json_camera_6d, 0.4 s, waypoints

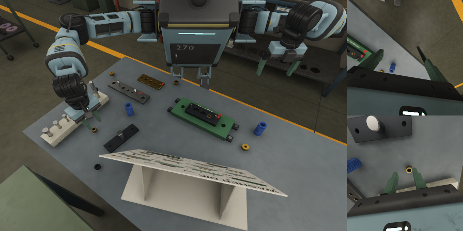R -334 30 726, 2 61 79, -60 64 -48, 39. L 407 -176 705, 2 62 79, 100 2 -4, 110. Base. Camera 650, -2 -61 -79
{"right": {"position": [-0.334, 0.030, 0.726], "rotation": [0.800, 0.467, -0.377, -0.600, 0.641, -0.480], "gripper": 0.039}, "left": {"position": [0.407, -0.176, 0.705], "rotation": [0.046, -0.785, 0.617, 0.999, 0.025, -0.043], "gripper": 0.110}, "base": [0.000, 0.000, 0.000]}

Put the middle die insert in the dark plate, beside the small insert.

{"right": {"position": [-0.351, 0.038, 0.733], "rotation": [0.800, 0.469, -0.375, -0.600, 0.638, -0.482], "gripper": 0.039}, "left": {"position": [0.407, -0.176, 0.705], "rotation": [0.046, -0.786, 0.617, 0.999, 0.025, -0.043], "gripper": 0.110}, "base": [0.000, 0.000, 0.000]}
